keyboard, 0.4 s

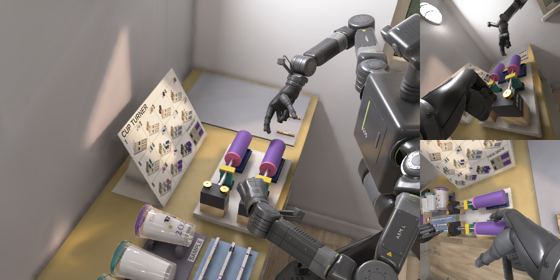R 297 1034 1377, 1 35 -94, -66 71 26, 96, tips 15 -12 123, 24 106 124, 6 106 125, -10 40 66, -21 39 60. L 189 1080 1066, -3 85 53, 9 53 -85, 0, tips 21 -44 80, 18 -45 124, 6 -43 75, -10 -40 67, -22 -39 60. Base. Camera 2029, 3 63 77, 100 -6 0

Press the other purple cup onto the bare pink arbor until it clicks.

R> x1 L> a6 r19 s15
